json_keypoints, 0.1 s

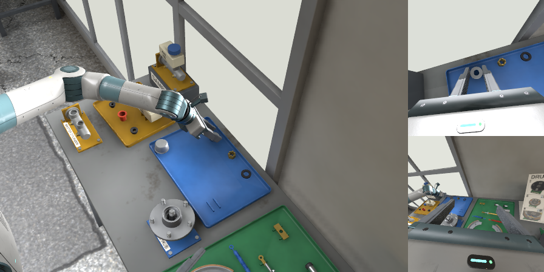R 486 -371 351, 79 44 -43, 30 -89 -35, 128. L 803 177 42, 59 -6 -81, -10 -99 0, 38. Camera 301 -598 1130, 33 55 -77, 87 -50 1
{"right": {"points": [390.9, -423.1, 402.6, 463.4, -305.0, 376.6, 508.2, -436.5, 325.5]}, "left": {"points": [732.5, 183.8, 139.0, 800.1, 148.0, 42.2, 806.1, 205.2, 42.3]}}

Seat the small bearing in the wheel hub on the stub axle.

{"right": {"points": [390.5, -422.9, 402.7, 463.1, -304.8, 376.8, 507.8, -436.3, 325.6]}, "left": {"points": [702.7, 162.3, 164.2, 768.5, 127.1, 67.2, 776.6, 174.0, 67.4]}}
